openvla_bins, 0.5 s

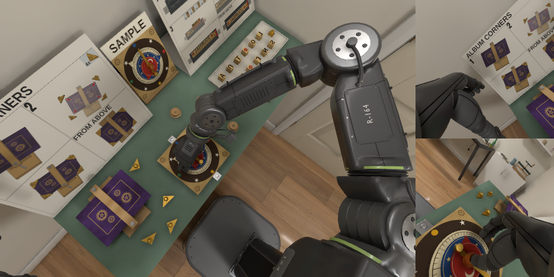R -53 67 638, -7 27 96, -57 78 -26, 31, tips 12 16 105, 20 60 105, 5 60 105, -9 34 55, -18 32 50. L -339 211 361, -8 27 96, 78 61 -11, 81, tips 13 10 103, 18 -89 104, 3 -90 105, -11 -90 102, -24 -88 86. Base. Camera 685, 8 -27 -96

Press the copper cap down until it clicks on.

128 128 128 128 128 128 87 128 129 128 128 128 128 128 128 128 128 128 128 128 128 128 128 128 128 128 128 128 255 128 128 128 128 128 128 128 128 128 128 128 128 128 128 128 128 128 128
